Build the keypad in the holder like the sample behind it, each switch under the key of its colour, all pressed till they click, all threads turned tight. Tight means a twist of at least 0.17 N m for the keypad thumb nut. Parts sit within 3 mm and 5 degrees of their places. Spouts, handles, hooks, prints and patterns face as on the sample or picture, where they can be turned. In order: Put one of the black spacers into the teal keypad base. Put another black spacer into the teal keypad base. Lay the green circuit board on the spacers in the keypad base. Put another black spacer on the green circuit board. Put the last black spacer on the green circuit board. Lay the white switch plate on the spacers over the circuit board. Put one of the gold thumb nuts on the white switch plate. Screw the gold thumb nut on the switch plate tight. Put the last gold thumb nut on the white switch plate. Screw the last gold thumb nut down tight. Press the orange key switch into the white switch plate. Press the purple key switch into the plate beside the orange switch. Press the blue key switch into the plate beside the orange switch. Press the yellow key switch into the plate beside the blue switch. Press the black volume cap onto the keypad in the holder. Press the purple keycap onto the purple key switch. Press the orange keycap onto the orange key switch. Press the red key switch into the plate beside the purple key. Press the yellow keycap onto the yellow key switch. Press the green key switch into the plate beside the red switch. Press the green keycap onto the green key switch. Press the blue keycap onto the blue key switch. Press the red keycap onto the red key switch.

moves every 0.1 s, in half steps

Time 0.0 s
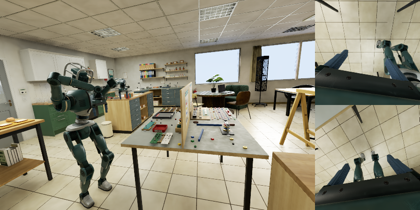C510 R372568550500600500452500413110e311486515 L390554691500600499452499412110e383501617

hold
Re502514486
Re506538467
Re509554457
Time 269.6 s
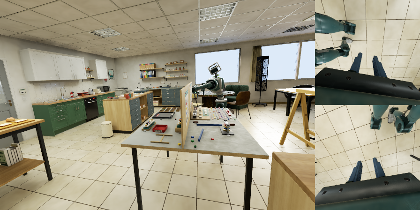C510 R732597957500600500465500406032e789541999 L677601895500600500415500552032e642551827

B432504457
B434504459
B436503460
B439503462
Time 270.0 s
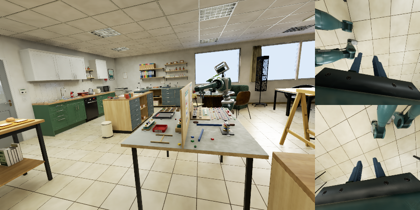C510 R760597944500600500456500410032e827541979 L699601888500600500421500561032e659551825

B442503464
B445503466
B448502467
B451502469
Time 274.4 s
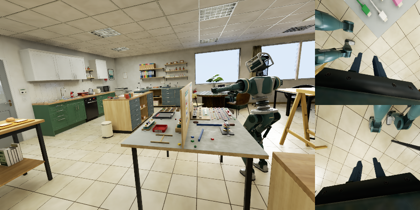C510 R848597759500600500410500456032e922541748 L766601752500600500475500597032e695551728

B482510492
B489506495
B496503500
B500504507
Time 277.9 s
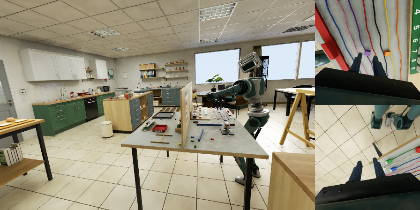C510 R765597746500600500441500419032e837541770 L697612699500600500431500572032e647557642

L501542501
L499536501
L500522500
hold
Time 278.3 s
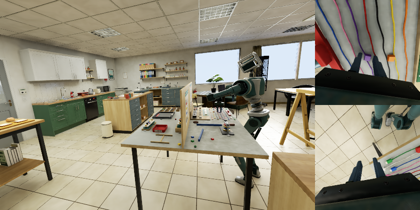C510 R765597746500600500441500419032e837541770 L697620699501600500430500572032e648561642

hold
L500500500500500500468
hold
hold
hold
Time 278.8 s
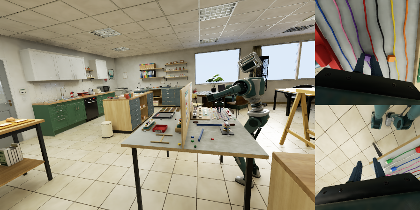C510 R765597746500600500441500419032e837541770 L697620699501600500430500572018e648561642

hold
hold
R496500499 L500494500
R475502488 L500474500
R451506477500498500500 L496450496
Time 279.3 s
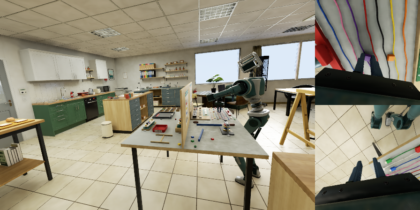C510 R763597746500600500442500419032e834542771 L697618699501600500430500572018e647560642

R425510466 L482432484
R410512459500498500500 L467428465
R402512453500496500500 L451444444
R400512452 L437466429
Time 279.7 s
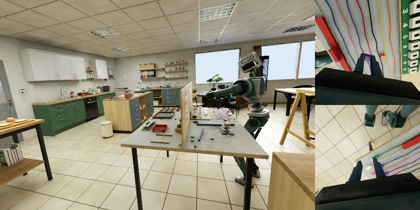C510 R746599738501600500443500418032e811545775 L691604692500600500430500572018e644552632

R400512455500496500500e376506490 L432480424
R399512453 L430484422
R399510453500496503500 L430486422
R402510453 L430486422
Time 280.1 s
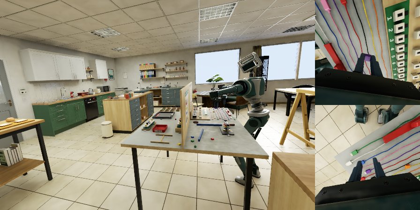C510 R724602728501600500445500416032e786547771 L676601676500600500430500572018e644546607

R400512455500496500500 L429486421
R399512453 L429486421
R399512453499496501500 L430488422
R400512455500496503500 L435488426
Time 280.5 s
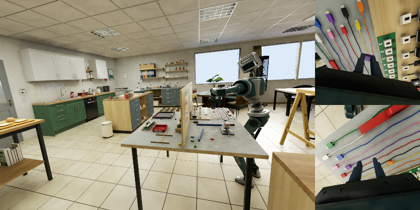C510 R703604718501600499447500415032e765549761 L661598660501600500430500572018e653539585

R400516455 L442488436
R406520457500498503500 L455492451
R428532466499498501500 L475496471
R452540481
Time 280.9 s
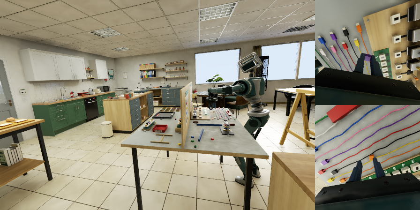C510 R686608710501600500449500414032e750550747 L652596650500600500430500572018e660535575

R479528494501498501500 L499500501
hold
R500500500
hold
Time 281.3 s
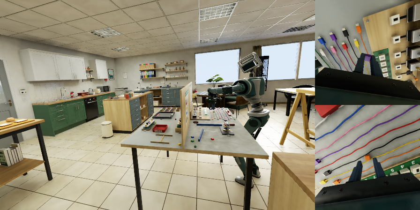C510 R682612708500600500450500414032e748552744 L651596650500600500430500572018e660535575

hold
R499518501499504501500
R497536503499508501500
R497542503
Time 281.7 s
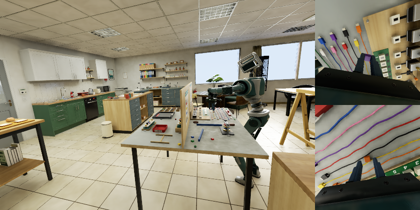C510 R682617709500600500447500415032e748554744 L651596650500600500430500572018e660535575

R499534501500504500500
R499520499
hold
hold
hold
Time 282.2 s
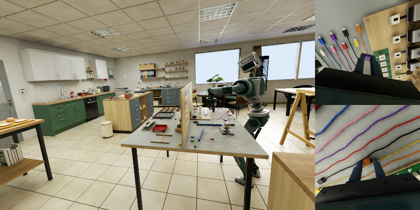C510 R682621709500600500446500416032e748556743 L651596650500600500430500572018e660535575

R500500500500500500468
hold
hold
hold
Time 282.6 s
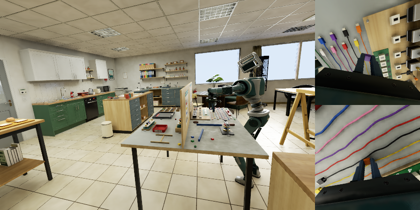C510 R682621709500600500446500416018e748556743 L651596650500600500430500572018e660535575

hold
hold
R503486500 L509500508500492500500
R503462500500502500500 L524498522500480500500
R516438501500506500500 L537498534500468500500
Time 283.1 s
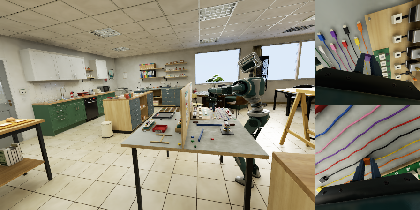C510 R682617709500600500445500416018e748554744 L654596652500600500426500567018e659536577

R538426500499508499500 L540498539500464500500
R564434502499510499500 L540498539500462500500
R586454501500512500500 L540496539500462500500
R599472501501514499500 L540496539500464500500e471510547
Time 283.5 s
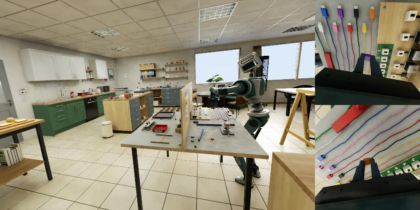C510 R693604709499600499440499420018e755549753 L662595659500600500411500545018e653539585

R608480501500514497500 L540498539501464499500e475510548
R608482501500512497500 L540498539501462499500e475508551
R608484501499512499500 L541498538500462500500
R605484501499512499500 L540496539500462500500
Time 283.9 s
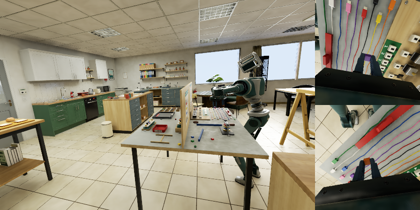C510 R715600709499600499432499426018e768548763 L670595667500600500402500520018e648541595

R605484501500514497500 L540498539500462500500
R605482501500514497500 L540498539500462500500
R603482500499512499500 L540498539500464500500
R595486500500510500500 L540498539500462500500
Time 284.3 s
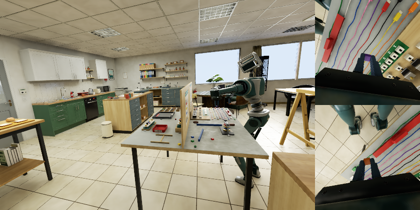C510 R734596709500600499426499432018e781547770 L678594674500600500400500496018e644544609

R579488499501510499500 L540498539500462500500
R552492499500508497500 L538498538501462499500
R524496500 L538498538501462499500
L540498539500462500500
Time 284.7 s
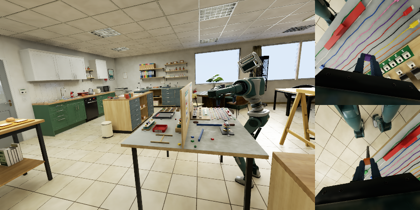C510 R749594709500600499422499437018e789547772 L687594683501600500406501466018e642547623

L540498539500464500500
L541498538500464500500e504502566
L540498537500464500500
L531498528500472500500
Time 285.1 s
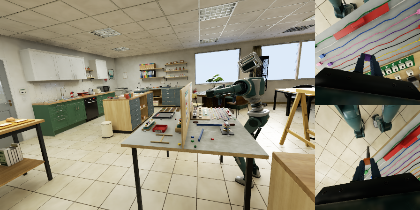C510 R749594709500600499422500437018e789547772 L696593691500600500418500443018e644547637

L515500514500486500500
hold
hold
hold
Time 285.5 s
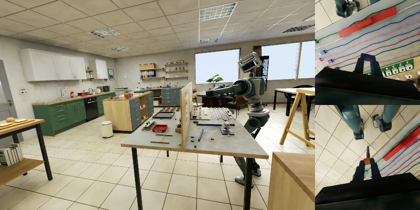C510 R749594709500600499422500437018e789547772 L698593693500600500422500438018e644548640

hold
B500498497
B500494489
B499487477
B499481465
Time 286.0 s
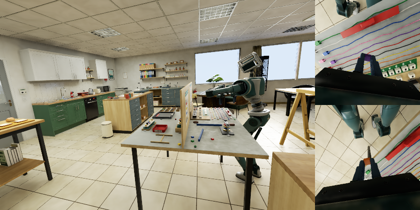C510 R752594711500600499421500439018e794547773 L701593696501600500420501440018e646548646

B498475454
B498470445
B497467439
B497465435
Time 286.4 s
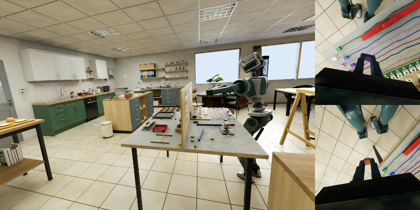C510 R771594720500600499412500452018e822547775 L718593713500600500412500453018e656548671

B496465434
B496465435
B497467439
B498470444
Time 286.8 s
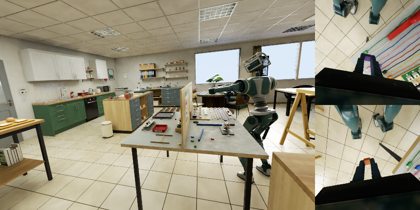C510 R797594726500600499405499469018e857547771 L743593730500600500404500471018e675548700

B498474452
R499500499 B498480463
B499487475
B500493486
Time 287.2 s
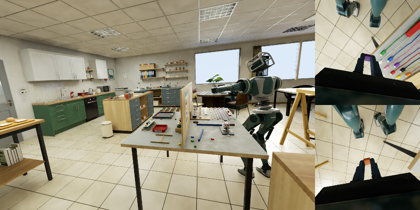C510 R813594728499600499402499481018e877547765 L760593738500600500402500482018e688548716

B502497497
B507497503
B514494507
L500500503 B522489509
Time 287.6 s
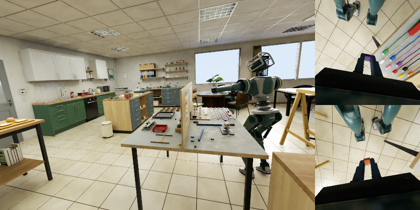C510 R813594729500600500402500481018e878547768 L761593739500600500402500482018e689548719

B530485511
B536482514
B542480517
B548478520
